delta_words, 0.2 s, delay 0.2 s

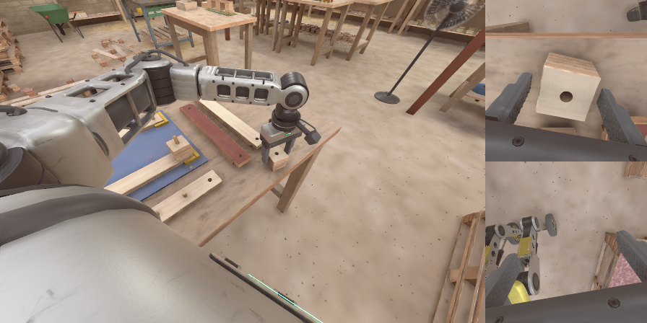R 445 120 -65, 0 100 0, 88 0 -48, 110. L 107 388 335, 0 100 0, -89 0 -46, 76. Base. Head 29 52. Camera 433, 0 78 62, 100 0 0

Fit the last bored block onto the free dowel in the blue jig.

L down 10 tipaway 0 B500500500
